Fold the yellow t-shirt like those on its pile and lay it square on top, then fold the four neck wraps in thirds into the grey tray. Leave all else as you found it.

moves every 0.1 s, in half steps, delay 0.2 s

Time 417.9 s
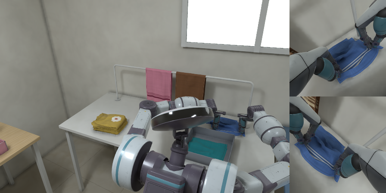C526 R668750590494600495514505599000t520549654i530565655m505564654e670709453 L626750604502600493450495414000t521450654i530438655m506442653e497684565

R500486500 L500486498
R500484500 L500484500
R498484500 L500484500
L500490500t501499499i500498500m499494501
hold
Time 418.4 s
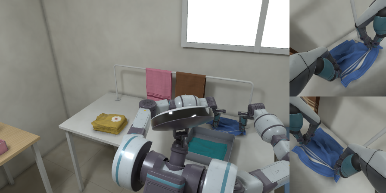C526 R668746590494600495514505599000t520549654i530565655m506564654e670707453 L626745604502600493450495414000t521450654i530438655m506442653e496682565

Lt500499499i500497500
Lt501497499i500497500
Lt501495499i500498500
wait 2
Lt501496499i501497500
Lt501497499i501497500
Li501497500
Li500497500
Li500497500
Lt501496499i500497500m500501500
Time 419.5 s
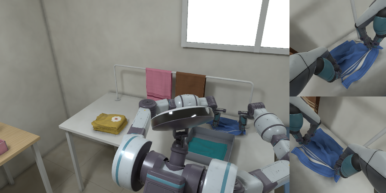C526 R668745590494600495514505599000t520549654i530565655m506564654e670707453 L625745604502600493450495414000t520452654i530439654m505436654e496682565

hold
hold
Li501496500
Lt501497499i501496500
Li501496500
Li500496500
Li500497500
Lt501496499i500497500
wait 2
Lt501497499i501496500
Li501496500
Li501496500
Li500496500
Lt501496499i500497500
Li500497500
Li501496500
Li501496500
Li500496500
Li500496500
Lt500497499i500496500
Li501496500
Li501496500
Lt501497499i501496500
Li500496500
Li500497500
Li500497500
Li501497500
Li501497500
Li501496500
Li500496500
Li500496500
Li500496500
Li500496500
Li501496500
Li501496500
Li501496500
Li500496500
Li500496500
Li500496500
Li501496500
Li501496500
Li501496500
Li500496500
Li500496500
Li500496500
Li501496500
Li501496500
Li501496500
Li500496500
Li500496500
Li500496500
Li501496500
Li501496500
Li501496500
Li500496500
Li500496500
Li500496500
Li501496500
Li501496500
Li501496500
Li500496500
Li500496500
Li500496500
Li501496500
Li501493501
L500500498t501500499i501495500m500497500
L500500494t500512500i501481503m500487501
L500500492500498500500t500522501i501478500m500478501e500492500
L501500488t500523500i500476499m501483500
L501500486i499486498m500486499
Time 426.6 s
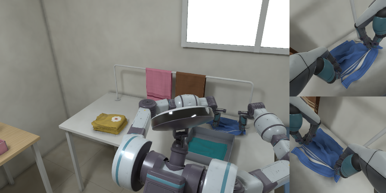C526 R668745590494600495514505599000t520549654i530565655m506564654e670707453 L626745604502600493450495414001t520453652i532432656m505432654e496682565

L501502486502498498500t501506500
L501502486m500495500
L501502488i499500500
L501500488t501499500i499501500
L501500488500498500500
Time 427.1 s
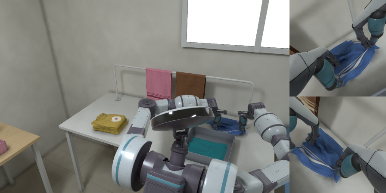C526 R668745590494600495514505599000t520549654i530565655m506564654e670707453 L626745600503600494451496413046t520476653i531408655m506410654e495681565

L501502490
L500502492500498500500i500501500
L500502492t500499500
L502502492
L502502494502498500500
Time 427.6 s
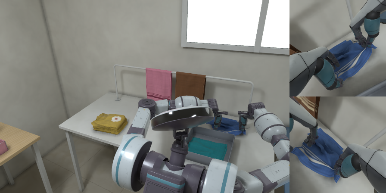C526 R668745590494600495514505599000t520549654i530565655m506564654e670707453 L626745597503600494452496412045t521475653i530409655m506410654e495681565

L500502496
L500502496
L500504498500498498500
L502506498
L500510500500500500500
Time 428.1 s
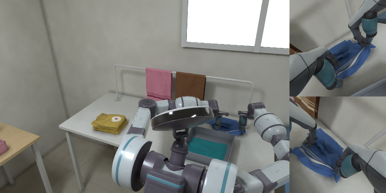C526 R668745590494600495514505599000t520549654i530565655m506565654e670707453 L626746596503600495453497412044t521474653i530410655m506410654e496681565

L500512500
L502514498
L502516498e502502500
L500518500e502502500
L500516500
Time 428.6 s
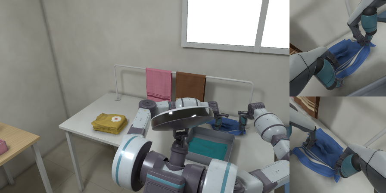C526 R668745590494600495514505599000t520549654i530565655m506565654e670707453 L626748596504600495454497411044t521474653i530410655m506410654e496683565

L500512500
R500500500 L500510500
hold
hold
hold
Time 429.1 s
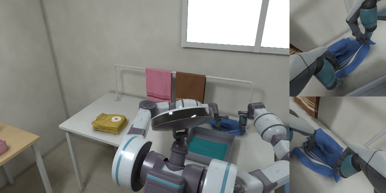C526 R668745589494600495514505599000t520549654i530565655m506565654e670707453 L627751596504600496453498411044t521474653i530410655m506410654e496684565

Lm500499501
hold
hold
Lm500498502
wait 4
Li500501500m500500501
Lt500496500i500504500m500504500
Lt500495500i500505500m500505500
Li500505500m500505500
Lt500496500i500505500m500504500
Lt500496500i500505500m500504500
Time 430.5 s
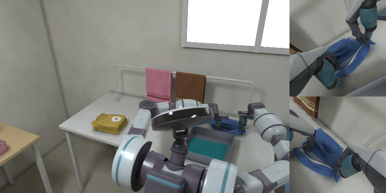C526 R668745590494600495514505599000t520550654i530565655m506565654e670707453 L627751596504600496454498411040t521473653i530412655m506413654e496684565

L500506498496500502500t500496500i500505500m500504501
Lt500496500i500505500m500503501
Lt500496500i500505500m500503501
Lt500496500i500505500m500503501
Lt500496500i500506500m500503501
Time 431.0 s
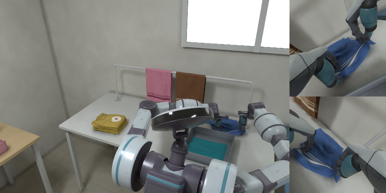C526 R668745590494600495514505599000t520550654i530565655m506565654e670707453 L627752595503600494454497412024t521466653i530421655m506422654e497684565

Lt500496500i500506500m500503501
Lt500496500i500506500m500504501
Lt500496500i500506500m500504501
L500506500498500500500t500495500i500506500m500504501
Lt500495500i500506499m500504500
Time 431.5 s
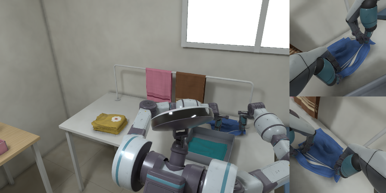C526 R668745590494600495514505599000t520550654i530565655m506565654e670707453 L627752595503600494454497412010t522460653i530430655m506428654e497684565

Lt500495500i500506499m499504501
Lt500495500m499504501
L498506500t500494500m500504501
Lt500495499m501500500
Lt501488497i499507498m500502499
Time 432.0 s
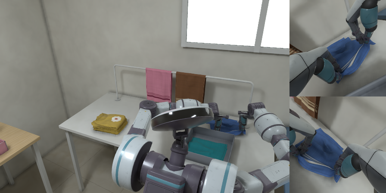C526 R668745590494600495514505599000t520550654i530565655m506565654e670707453 L627752596504600494454496412000t521456654i530436655m506436654e497684565

Lt501483495i499511496m500504498
Lt502481494i499512496m500506498
hold
Li499512496
hold
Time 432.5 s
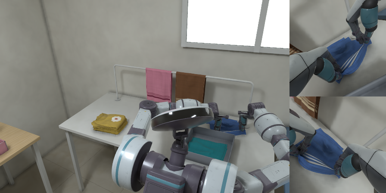C526 R668745590494600495514505599000t520550654i530565655m506565654e670707453 L627752596504600494454496412000t521455654i530437655m506437654e496684565

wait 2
L500506500t502481494
R500500500 L500502500
L500498500
R500498500 L498492502
R500498498 L498488502
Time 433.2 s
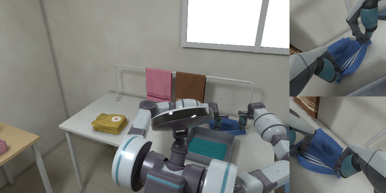C526 R667745589494600495514505599000t520550654i530565655m506565654e670707453 L627751596504600494453496412000t521454654i530438655m506438655e497684565

R500496498 L500482502
R500496498 L500480502
R500494498 L500478504
R498492498502500500500 L498478506
R496486500504502502500 L496474508502498498500e494482502
